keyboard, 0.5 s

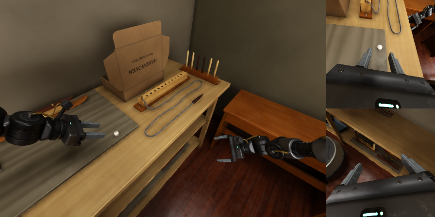R 307 716 420, -78 57 24, 2 -36 93, 110. L -250 445 342, 61 65 46, 60 0 -80, 48. Base. Camera 1331, 0 69 72, 100 0 0

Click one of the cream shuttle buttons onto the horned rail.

L> d39 f48 w30 x6
